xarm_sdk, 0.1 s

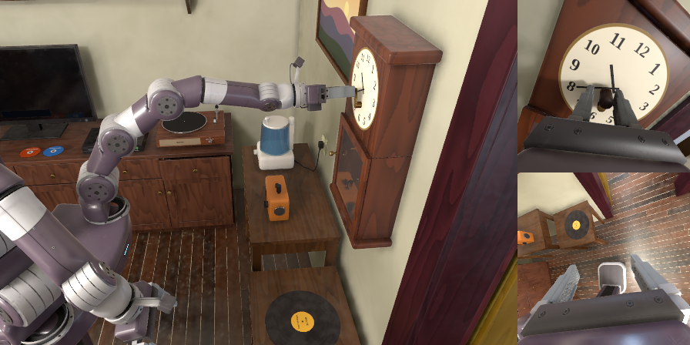R 352 -221 1289, 35 25 -90, 12 -97 -22, 94. L 749 368 1544, 99 16 2, 14 -92 38, 37. Camera 571 -665 1997, -6 81 -58, 100 6 -1
right.set_servo_cartesian([352.2, -221.1, 1289.1, -166.2, -22.0, 2.1])
right.set_gripper_position(850)
left.set_servo_cartesian([749.1, 367.9, 1544.5, 86.4, -67.9, 102.8])
left.set_gripper_position(331)

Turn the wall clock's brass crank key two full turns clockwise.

right.set_servo_cartesian([353.9, -220.9, 1288.8, -166.2, -22.0, 2.1])
left.set_servo_cartesian([749.5, 375.9, 1542.2, 89.0, -48.3, 100.2])
left.set_gripper_position(412)
